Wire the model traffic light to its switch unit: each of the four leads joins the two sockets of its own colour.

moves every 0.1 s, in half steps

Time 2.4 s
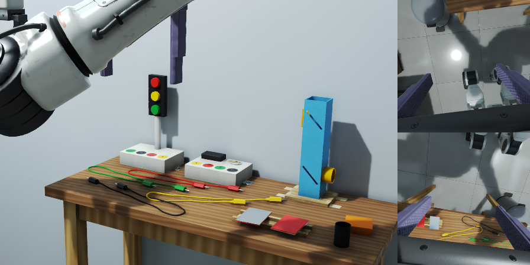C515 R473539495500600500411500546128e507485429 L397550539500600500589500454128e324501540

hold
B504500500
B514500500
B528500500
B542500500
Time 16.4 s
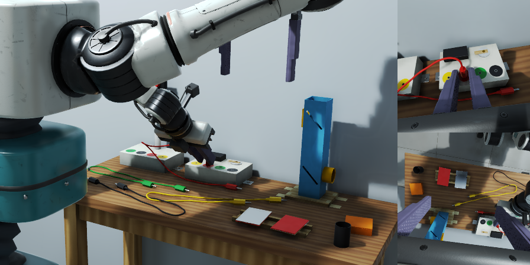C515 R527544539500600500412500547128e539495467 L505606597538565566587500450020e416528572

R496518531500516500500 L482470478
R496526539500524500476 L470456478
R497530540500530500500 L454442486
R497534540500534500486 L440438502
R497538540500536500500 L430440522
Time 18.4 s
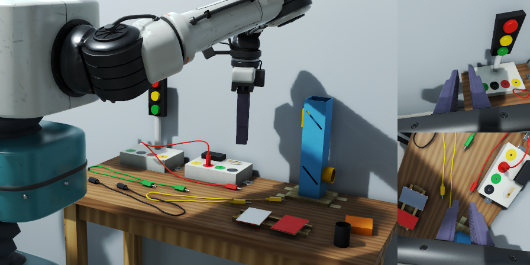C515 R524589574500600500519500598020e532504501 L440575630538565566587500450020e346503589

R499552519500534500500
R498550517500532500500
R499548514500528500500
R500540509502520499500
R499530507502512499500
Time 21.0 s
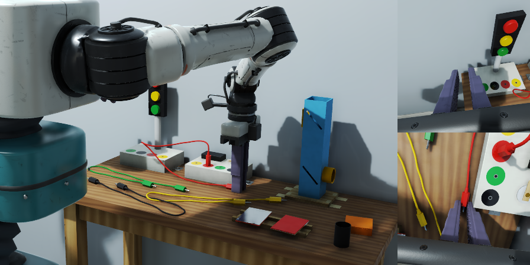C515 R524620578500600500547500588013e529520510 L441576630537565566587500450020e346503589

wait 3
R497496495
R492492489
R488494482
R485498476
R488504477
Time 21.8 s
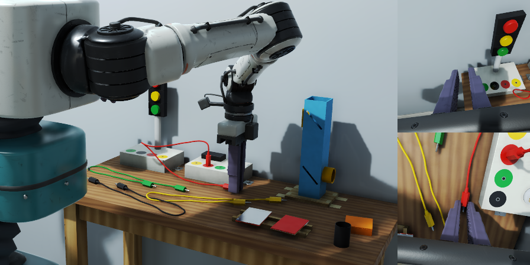C515 R522619575500600500547500588013e531518508 L441576630538565566587500450020e346503589

R492506484
R496506493
hold
R500500500
hold
R498500501500500500510
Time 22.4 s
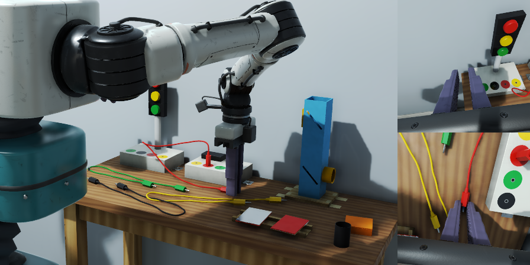C515 R520620572500600500547500588013e531518507 L441576630537565566587500450020e346503589

R500500500500500500507
R500500500
hold
L498500501
R500494500 L488500507
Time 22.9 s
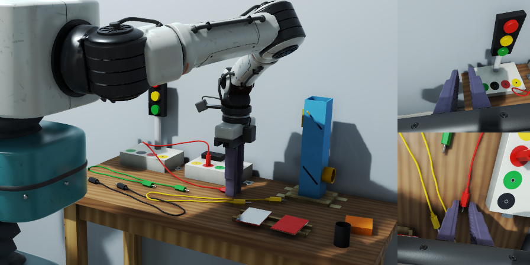C515 R520619573500600500547500588020e531518507 L440576630538565566587500450020e346503589

R500486500 L474500511e476498493
R500468500 L455500522e453508489
R500454500499500498500 L437500531e426528485
R496444502495500491500 L421500540e413536476
R493440504492500486500 L411500545e408542468
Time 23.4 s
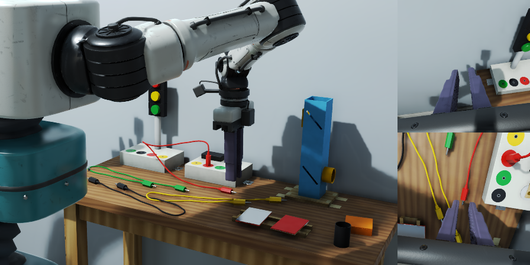C515 R520608573504600498547500588020e531513506 L424575638538565566587500450020e330508585

R491444505489502479500 L415500545e418538465
R489454506486500474500e458474540 L428500539e437524468
R484464508484500470500e452492550 L451500526
R479474511484500470500 L468500517
R474488514484500470500 L484502508
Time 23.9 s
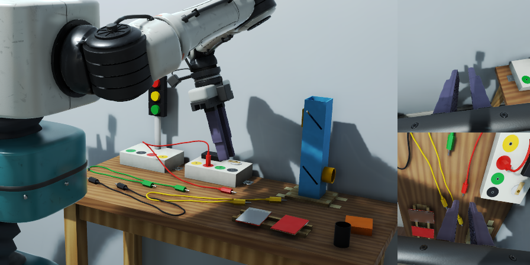C515 R516598575529595485547500588020e519507517 L409575646538565566587500450020e315514578

R472498515483500468500 L495500503
R472510515483500468500 L500500500
R476522515484500470500
R480528513487500475500
R486530508489500479500e448560530
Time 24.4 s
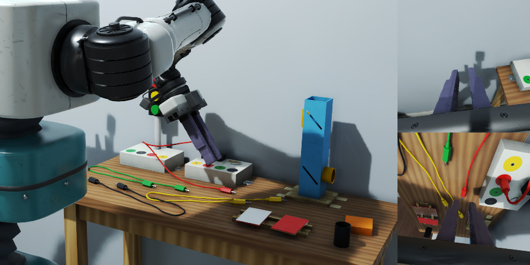C515 R509602579552580472547500588020e498515533 L409575646537565566587500451020e315514577

R493526504492500486500
R495522503496498493500
R498510501
hold
hold
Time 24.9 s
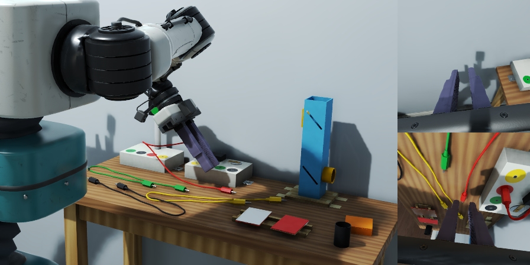C515 R508606579557577470547500588020e493523535 L409575646537565566587500450020e315514578

hold
R510514497500504500500
R520528491500508500500
R528538485500508500500
R532540483500506500500e527532490 Le500500500
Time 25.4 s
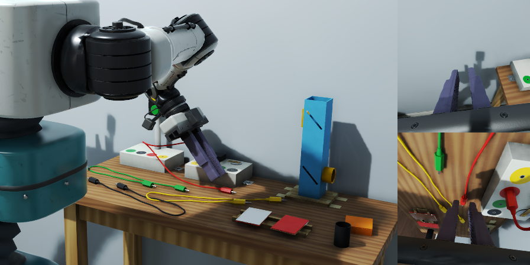C515 R513612577555577467551500586020e494526535 L409575646538565566587500450020e315514578

R526534484500504500500e523530492
R517526489e516516492
R511516494
R507510496
hold
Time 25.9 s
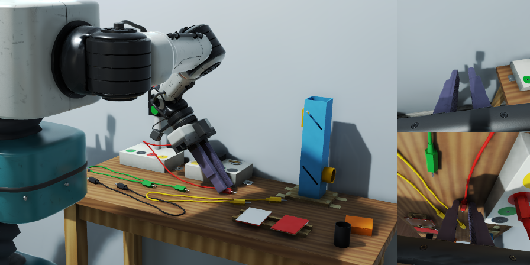C515 R516618575554577466552500585020e498531533 L409575646537565566587500450020e315514577

R502500499
R500500500500500500480
hold
R500500500
hold
hold
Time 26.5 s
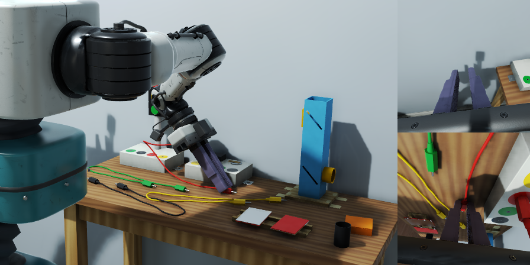C515 R516618574554577466552500585013e498531533 L409575646537565566587500451020e315514577

hold
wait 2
R496496502503500501500
R491490505504502500500
R484482508508506502500
R477476512512510505500
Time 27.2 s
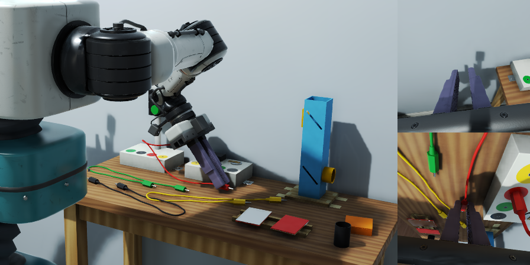C515 R514615576553579469555497584013e499529533 L409575646538565566587500450020e315514577

R472470515519514506500
R466468518523516506500
R466468521526520506500
R466470521527520508500
R465470519528520510500
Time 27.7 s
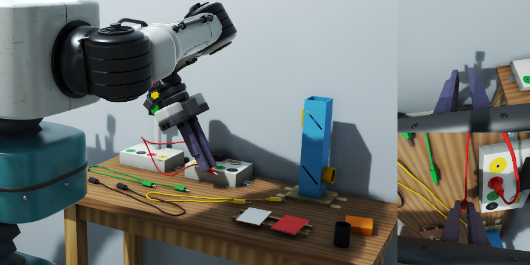C515 R505606581543588480568482571013e503520531 L409575646538565566587500450020e315514577

R461470521530522509500
R462472522529522507500
R462476522529520507500
R463476524530520509500
R461476525530520509500
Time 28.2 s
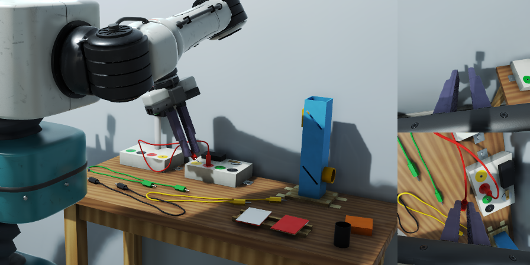C515 R495599587534594498582471549013e507512527 L409575646538565566587500450020e315515577

R461478525527520508500
R460480526527520508500
R460482528530520509500
R460482528530520509500
R460482528530522509500
